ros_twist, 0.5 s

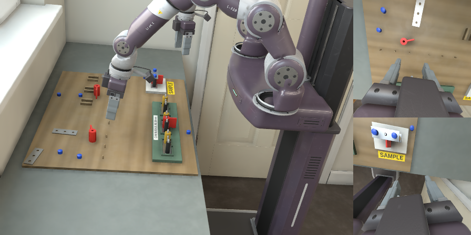R 288 -367 145, 0 1 -100, 34 -94 -1, 68. L 526 91 108, 15 -2 -99, -7 -100 1, 59. Base. Camera 448 1184 759, -9 -85 -52, -99 5 11

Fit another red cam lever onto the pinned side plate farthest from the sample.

right_twist: {linear: {x: 0.000, y: 0.000, z: 0.000}, angular: {x: 0.00, y: 0.00, z: 0.00}}
right_gripper: {position: 0.068}
left_twist: {linear: {x: 0.102, y: 0.033, z: -0.039}, angular: {x: 0.02, y: -0.08, z: 0.67}}
left_gripper: {position: 0.059}
cmd_vel: {linear: {x: 0.000, y: 0.000}, angular: {z: 0.000}}
